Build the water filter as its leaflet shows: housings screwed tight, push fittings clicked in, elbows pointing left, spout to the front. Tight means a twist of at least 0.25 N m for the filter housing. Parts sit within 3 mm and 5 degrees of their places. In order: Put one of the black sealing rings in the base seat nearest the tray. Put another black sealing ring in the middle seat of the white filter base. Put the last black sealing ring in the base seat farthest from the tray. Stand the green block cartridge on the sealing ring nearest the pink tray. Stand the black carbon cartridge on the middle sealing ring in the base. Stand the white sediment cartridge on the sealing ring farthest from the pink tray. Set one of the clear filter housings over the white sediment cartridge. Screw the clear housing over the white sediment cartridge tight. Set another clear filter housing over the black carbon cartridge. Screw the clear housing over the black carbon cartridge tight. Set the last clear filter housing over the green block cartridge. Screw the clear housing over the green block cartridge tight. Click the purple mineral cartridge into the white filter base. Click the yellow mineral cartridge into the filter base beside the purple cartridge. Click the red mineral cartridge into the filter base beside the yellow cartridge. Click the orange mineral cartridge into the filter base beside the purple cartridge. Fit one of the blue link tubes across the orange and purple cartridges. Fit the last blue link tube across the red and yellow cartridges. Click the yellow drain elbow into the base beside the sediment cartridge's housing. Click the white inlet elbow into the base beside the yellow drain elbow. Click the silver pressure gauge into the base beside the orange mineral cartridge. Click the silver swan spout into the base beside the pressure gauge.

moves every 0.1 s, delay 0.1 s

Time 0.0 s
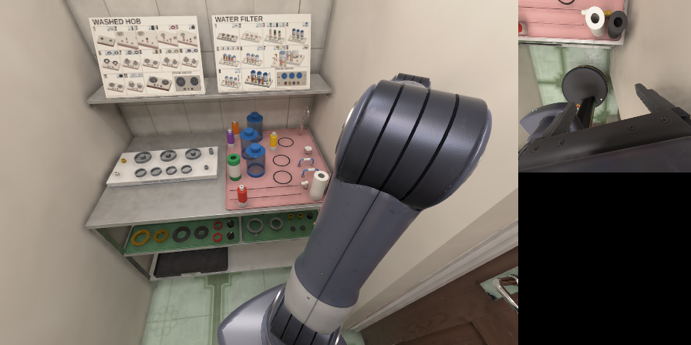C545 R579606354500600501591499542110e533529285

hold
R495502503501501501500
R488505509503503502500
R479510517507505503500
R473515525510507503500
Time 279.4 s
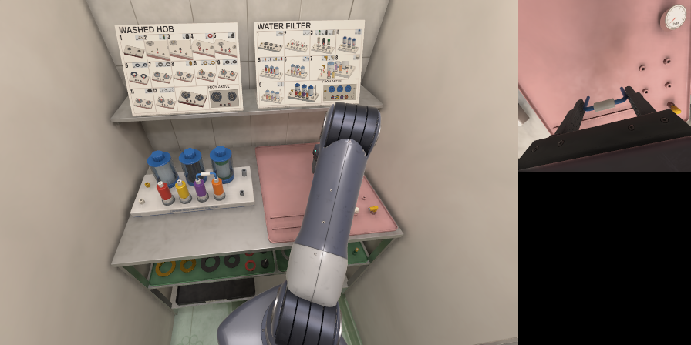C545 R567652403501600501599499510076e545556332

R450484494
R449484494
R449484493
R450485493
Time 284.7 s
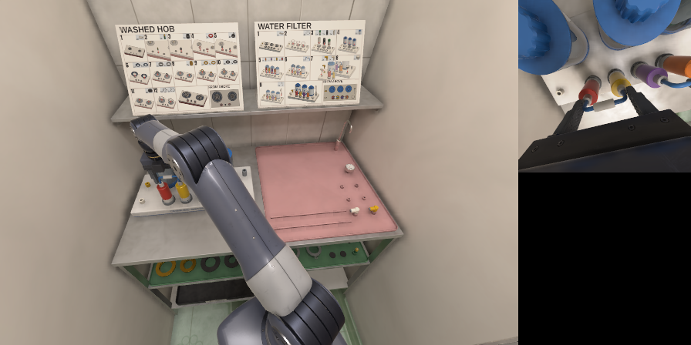C545 R417645383500600501599500511085e473564322

R501499499
hold
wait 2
R501491500
R501483500
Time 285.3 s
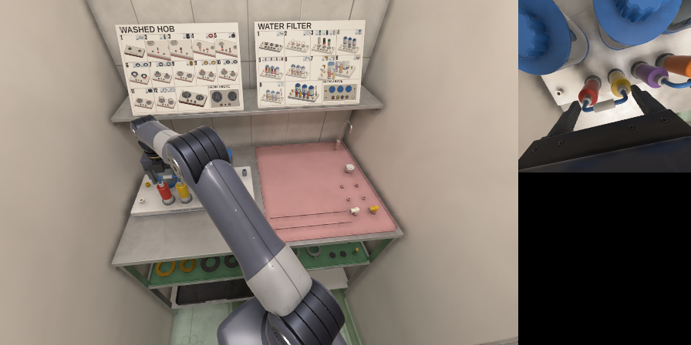C545 R417644383500600501599500511094e473564322

R501479499
R502479499
R504478499500499500500
R509476499
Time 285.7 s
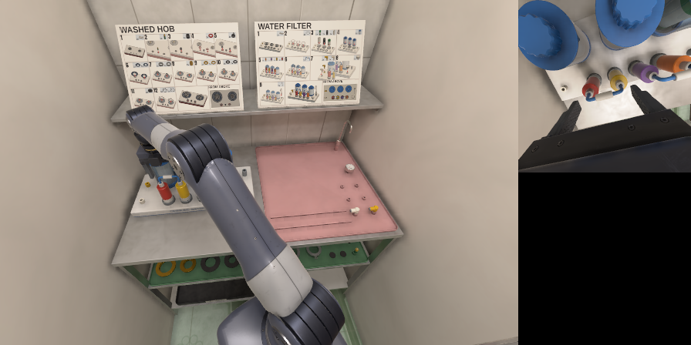C545 R417636382499600501599500512094e474562321

R523478498500497500500
R538481497500496500500
R548487497500495500500
R553492497500494500500
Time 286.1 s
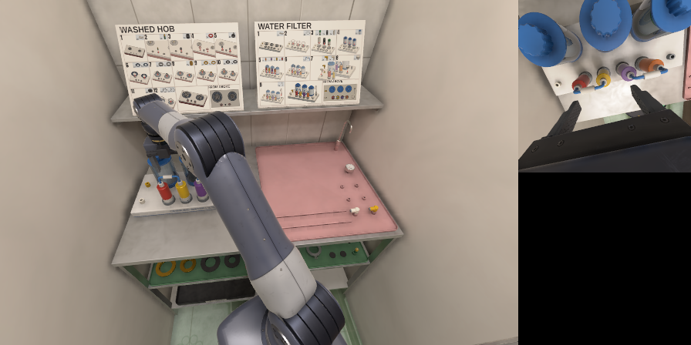C545 R432627382499600501598500517094e484551317

R554497497500493500500
R554501496500493500500
R554504496500494499500
R554506497500494499500
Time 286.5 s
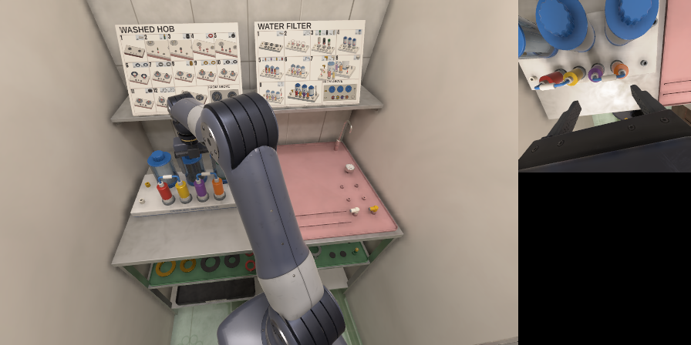C545 R455628380499600501596500527094e497542311

R553507498499494500500
R553508497499494500500
R553509497500494499500
R553509497500494499500
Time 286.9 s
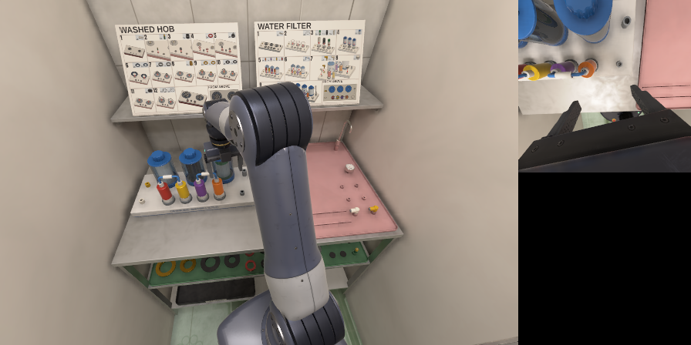C545 R475631379499600501594501535094e505538309

R553509497500494500500
R553508497500494500500
R553508497500493499500
R553509497500493499500
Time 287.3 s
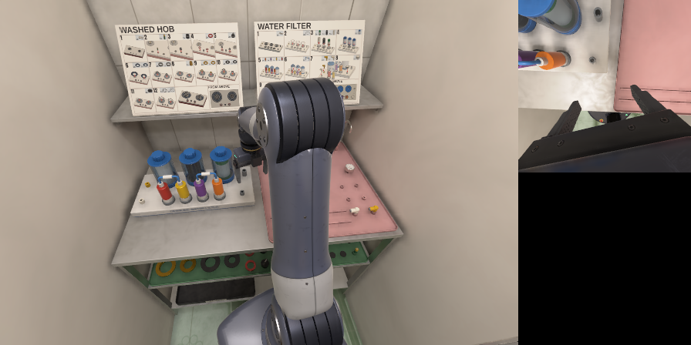C545 R502636378499600501589500546094e516535306

R552509498500494499500
R553508497500494499500
R552508497500494499500
R552509497500494500500
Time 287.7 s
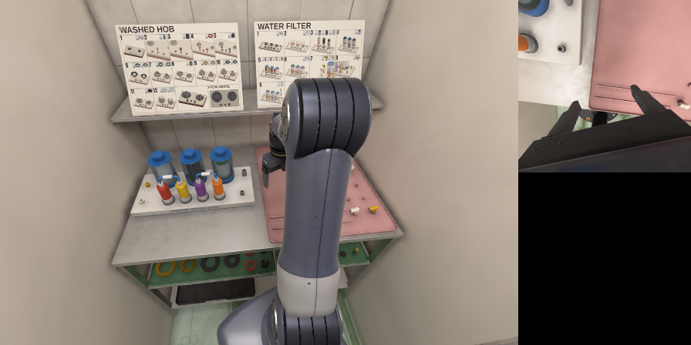C545 R522639377500600501585500553094e521535306

R553509498500494500500
R553509498500494499500
R552509497500494499500
R552509497500494499500
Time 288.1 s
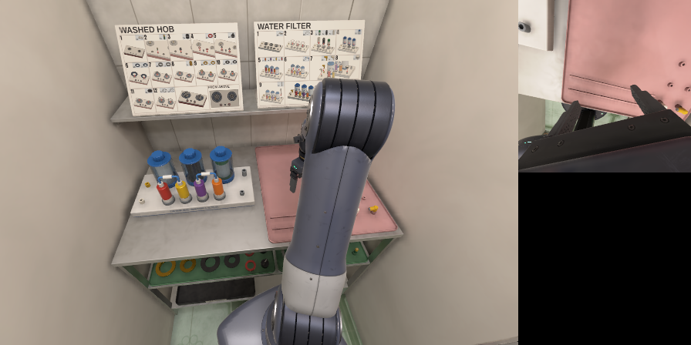C545 R548644375500600500579500562094e532537308

R553510498500494499500
R551510498500494499500
R552510497500494499500
R552510497500494500500
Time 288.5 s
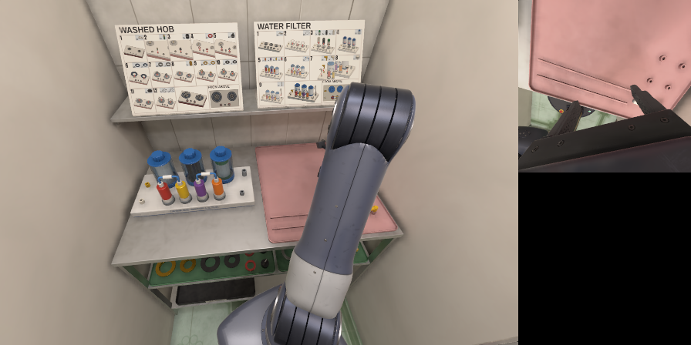C545 R571649374500600500572499569094e542541312

R552511497500494500500
R552511498500493499500
R552511498500493499500
R551511497500494499500
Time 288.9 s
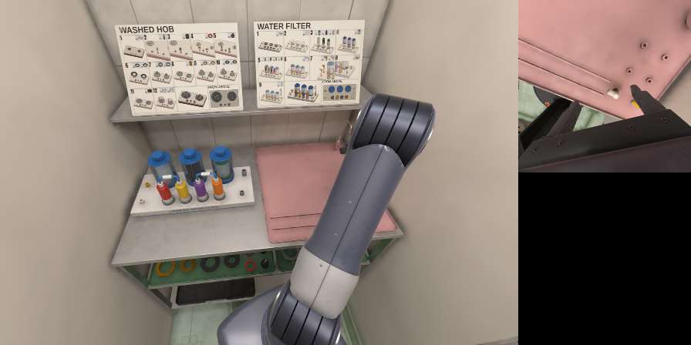C545 R594654373500600500565500576094e555547316

R550512497501494499500
R548514498501494500500
R540516498500495500500
R530517499500497499500
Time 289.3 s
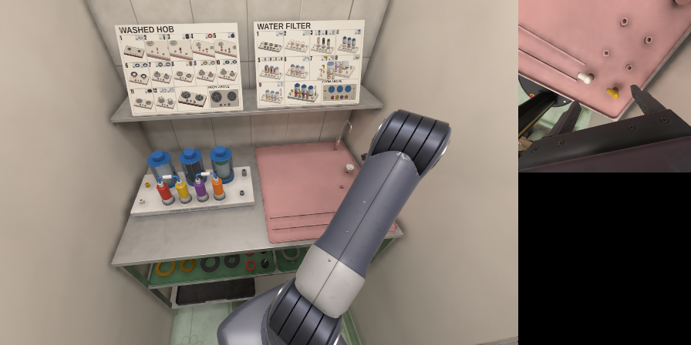C545 R613659372500600501559500581094e564554318

R517515499500498499500
R507512499
R502507499
hold
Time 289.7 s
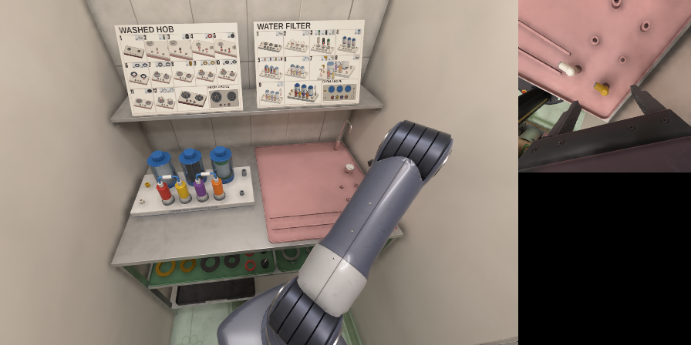C545 R619665372500600500557500582094e571560320

hold
hold
R499499500
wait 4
R499499499
R498499499
hold
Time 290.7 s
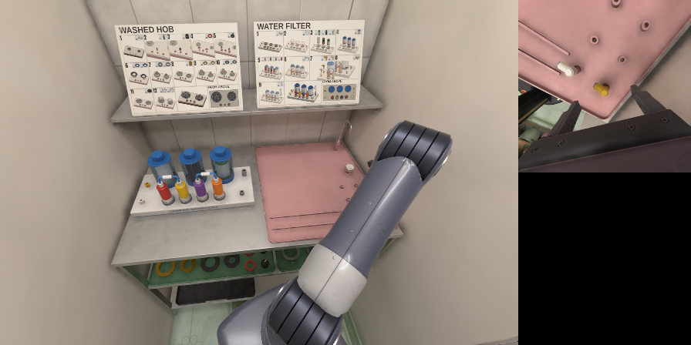C545 R619665372501600500557499582094e571561320

hold
hold
R499508500500500500470
R499516500
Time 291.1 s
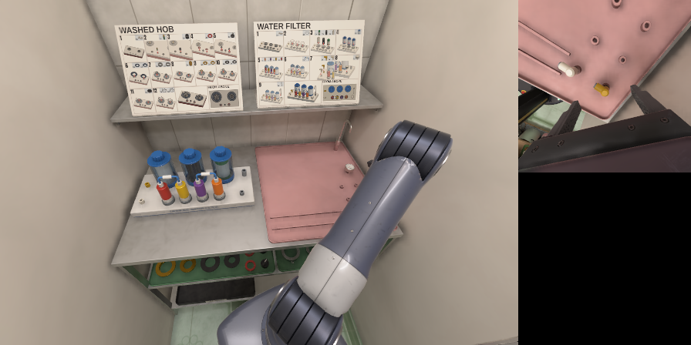C545 R619667372501600500557499582092e571561321

R499521499
R499521499
R499517499
R499511499
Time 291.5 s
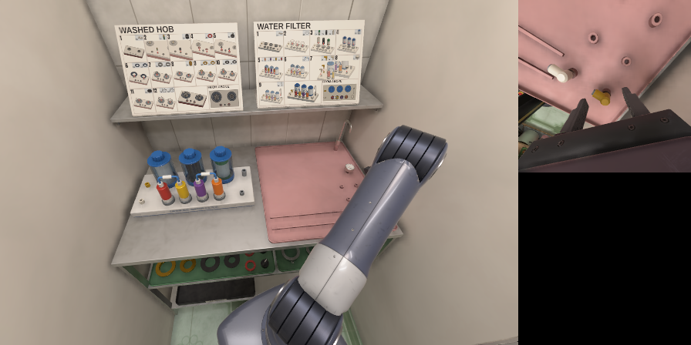C545 R619675372501600500557500582064e573565323

R499505499
hold
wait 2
R500499500501500500460
R500499500501500500460
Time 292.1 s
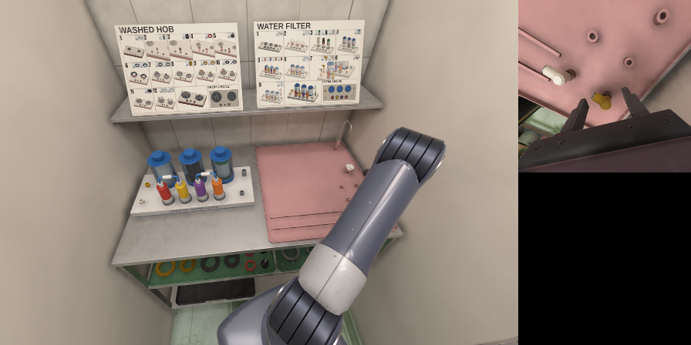C545 R619677372501600500557499582064e573566323

R500499499500500500460
R499499499500500500460
R499499500500500500464
hold
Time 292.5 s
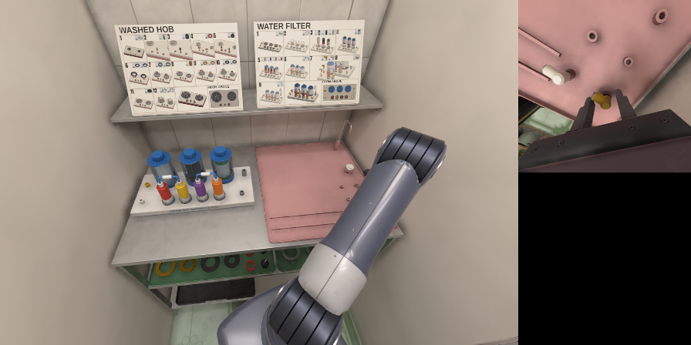C545 R619677372501600501557499582036e573566323

hold
hold
hold
hold
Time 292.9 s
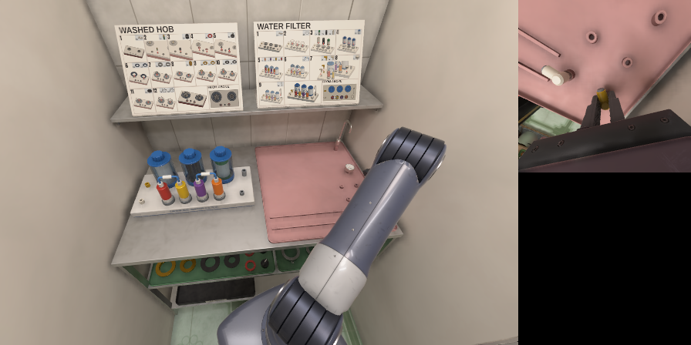C545 R619677372501600501557499582017e573566323

hold
hold
R499491499
R499483499
R499482500
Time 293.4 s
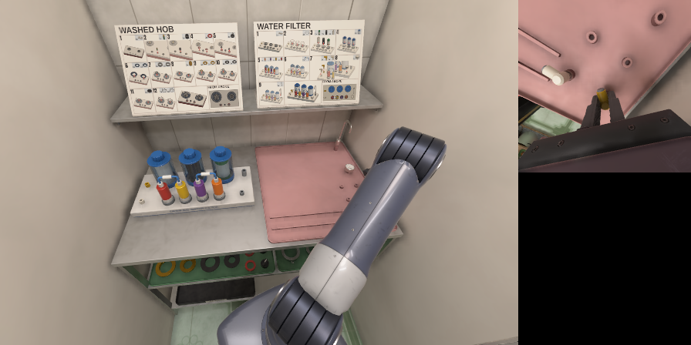C545 R619676372500600501557499582017e573565323

R499487500
R499492500
hold
hold
